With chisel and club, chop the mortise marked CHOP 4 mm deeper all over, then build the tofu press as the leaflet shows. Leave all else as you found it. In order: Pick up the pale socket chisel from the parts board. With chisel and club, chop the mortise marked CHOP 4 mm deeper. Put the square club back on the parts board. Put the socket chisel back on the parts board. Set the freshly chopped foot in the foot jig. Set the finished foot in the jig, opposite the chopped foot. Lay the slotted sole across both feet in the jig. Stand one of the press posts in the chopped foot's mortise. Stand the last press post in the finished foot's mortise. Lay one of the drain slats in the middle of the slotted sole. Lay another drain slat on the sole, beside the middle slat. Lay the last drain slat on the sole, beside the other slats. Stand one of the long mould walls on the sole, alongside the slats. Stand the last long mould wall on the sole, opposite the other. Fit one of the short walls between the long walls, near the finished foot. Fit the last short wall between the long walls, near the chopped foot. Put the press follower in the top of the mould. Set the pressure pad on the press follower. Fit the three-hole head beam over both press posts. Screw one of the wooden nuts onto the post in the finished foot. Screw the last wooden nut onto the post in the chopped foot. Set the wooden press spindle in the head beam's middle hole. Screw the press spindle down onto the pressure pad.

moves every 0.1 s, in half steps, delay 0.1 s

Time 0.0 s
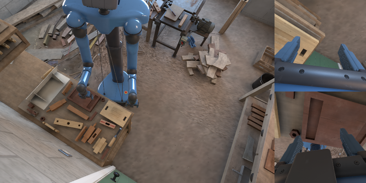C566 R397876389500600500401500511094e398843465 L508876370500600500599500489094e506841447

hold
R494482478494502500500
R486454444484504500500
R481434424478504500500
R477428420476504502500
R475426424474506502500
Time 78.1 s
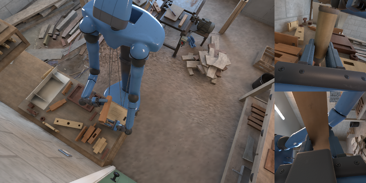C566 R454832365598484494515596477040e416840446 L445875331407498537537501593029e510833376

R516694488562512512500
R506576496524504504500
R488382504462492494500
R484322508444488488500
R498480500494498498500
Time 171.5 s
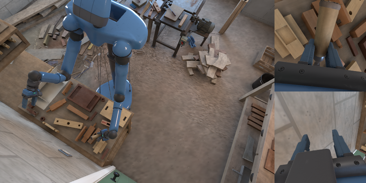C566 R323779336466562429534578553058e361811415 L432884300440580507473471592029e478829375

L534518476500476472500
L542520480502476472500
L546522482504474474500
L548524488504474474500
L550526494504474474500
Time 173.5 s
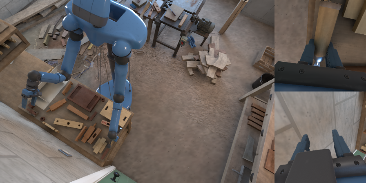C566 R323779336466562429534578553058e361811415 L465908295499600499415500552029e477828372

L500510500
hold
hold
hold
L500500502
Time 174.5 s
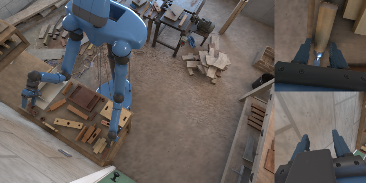C566 R323780336466562429534578553058e361811415 L465904295499600499415500552045e478829374

L500462500
L500488500
hold
L500500500
L506498502500498500500
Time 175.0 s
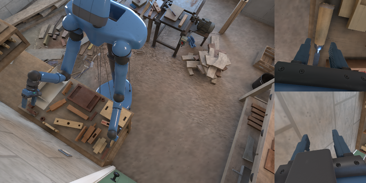C566 R323780336466562429534578553058e361811415 L465899295499600499415500552045e478829375

L540490508500494500500
L574482515502490500500
L588480523502488500500
L590482529502488500500
L586486537502488500500
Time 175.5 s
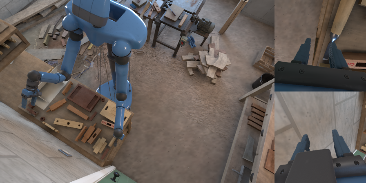C566 R323779336466562429534578553058e361811415 L483895300499600500411499545045e485833380

L582492545502488500500
L578500553502490500500
L574504561500490498500
L566508566500490498500
L562510570500492498500
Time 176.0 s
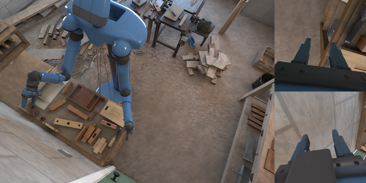C566 R323780336466562429534578553058e361811415 L504895315499600500406499535045e491840394

L555510574500492498500
L551510578500492500500
L545510582500492500500
L537506578500494498500
L522502550500496498500
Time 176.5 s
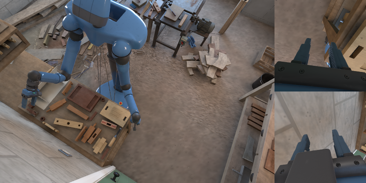C566 R323779336466562429534578553058e361811415 L516897334499600499404499529045e491844409

L508502516
hold
hold
hold
hold
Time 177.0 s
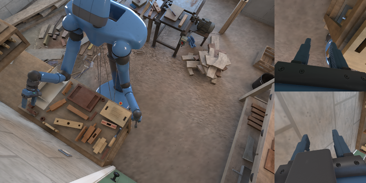C566 R323780336466562429534578553058e361811415 L518897338500600499404500528045e490845414

L498498502
L496498500
hold
hold
L500500500
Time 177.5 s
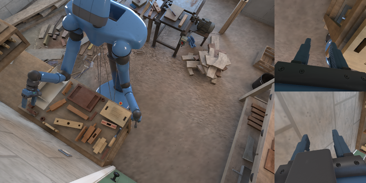C566 R323779336466562429534578553058e361811415 L518897338500600499404500528045e490845414

hold
hold
B500505500
B500513500
B500522499
B500529499
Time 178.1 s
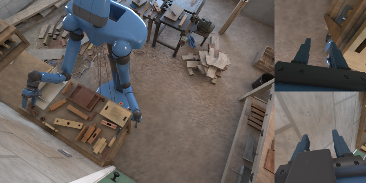C566 R324780335467562429534578552058e365811413 L520897337500600499404501528045e495845411

B500536500
B500542500
B501546500
B501550500
B500553500
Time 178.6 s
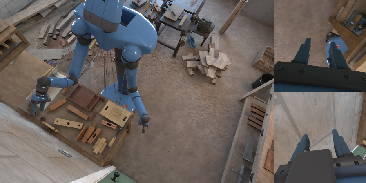C566 R342779325466562429534578553058e381811404 L537897326500600499404500528045e510845402

B500556499
B500557499
B500557500
B500556500
B500554500
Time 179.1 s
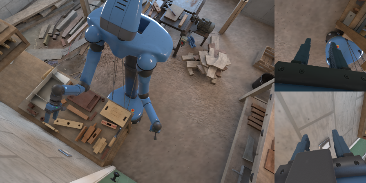C566 R372779308466562429534578553058e412811385 L566897309500600499404500528045e542845383

B500550499
B500545499
B500540500
B500534500
B500528500
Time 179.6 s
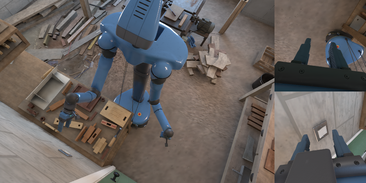C566 R393779295466562430534578553058e433811374 L588898296500600499404500528045e562845371

B500521500
B500513500
hold
hold
hold
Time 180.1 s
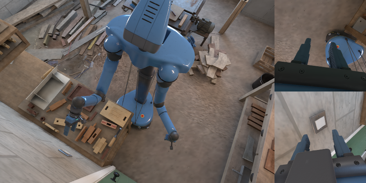C566 R400779291466562430534578553058e438811370 L595898292499600499404500528045e568845368

hold
hold
hold
hold
hold
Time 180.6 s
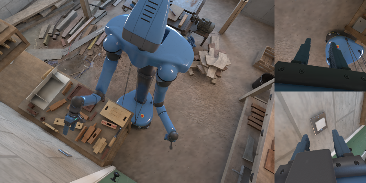C566 R399779291466562429534578553058e438811371 L594897293500600499404500528045e567845368

hold
hold
R498544500510494494508
R498588498520486488500
R496606500522484484500
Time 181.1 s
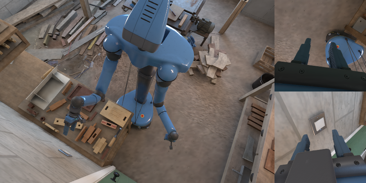C566 R399786291470567432535574558058e438813373 L594897293500600499404500528045e567845368

R496606504520484484500
R500604510520484484500
R504602516520486482500
R506600522518486480500
R510600524516484480500
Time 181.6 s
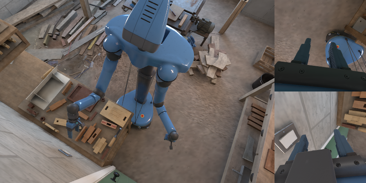C566 R399812293489581442535557574066e436817378 L594897293500600499404500528045e567845368

R512600526516486478500
R514598530516486476500
R516594534514488476500
R520592538512488474500
R524590542512488472500
